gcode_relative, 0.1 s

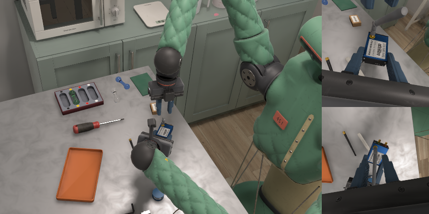R 530 -267 185, 3 6 -100, -94 33 -1, 28. L 559 -230 104, -70 -51 -50, -58 81 -1, 45. Camera 1140 473 1164, -44 -55 -71, -81 58 6

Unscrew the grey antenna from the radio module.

T1 G91 G1 X0.1 Y-0.6 Z-15.7 A1.2 B-0.1 C-4.2 S27.9
T2 G91 G1 X0.2 Y-0.5 Z-0.2 A0.0 B0.0 C0.0 S35.1
